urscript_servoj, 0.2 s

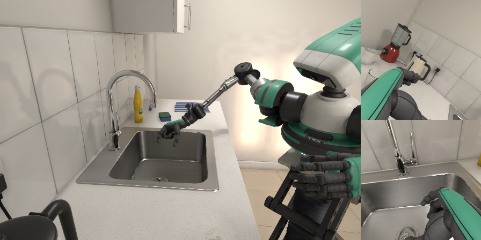R joints 70 130 -93 125 21 -15 136, 362 -552 180, 62 29 -72, 44 -90 1, 47, tips 15 4 124, 16 89 125, 7 43 74, -10 40 66, -22 39 59. L joints 21 18 3 141 50 -65 64, 464 86 394, 26 -93 -25, -96 -21 -20, 96, tips 15 12 123, 21 -106 124, 4 -106 125, -13 -107 122, -28 -104 102. Torso joints 222. Camera 950 245 654, -61 -72 -34, -77 64 1
servoj([1.2202, 2.2714, -1.6174, 2.1884, 0.3731, -0.2534, 2.3686]) # right
rq_move(130) # right
set_thumb([0.015, 0.004, 0.124]) # right
set_index([0.016, 0.089, 0.125]) # right
set_middle([0.007, 0.043, 0.074]) # right
set_ring([-0.010, 0.040, 0.066]) # right
set_little([-0.022, 0.039, 0.059]) # right
servoj([0.3669, 0.3094, 0.0480, 2.4621, 0.8748, -1.1384, 1.1248]) # left
rq_move(0) # left
set_thumb([0.015, 0.012, 0.123]) # left
set_index([0.021, -0.106, 0.124]) # left
set_middle([0.004, -0.106, 0.125]) # left
set_ring([-0.013, -0.107, 0.122]) # left
set_little([-0.028, -0.104, 0.102]) # left
set_torso([0.222])

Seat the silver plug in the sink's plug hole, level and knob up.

servoj([1.2614, 2.3637, -1.5782, 2.2769, 0.4292, -0.3449, 2.4201]) # right
servoj([0.3683, 0.3094, 0.0468, 2.4619, 0.8733, -1.1393, 1.1257]) # left
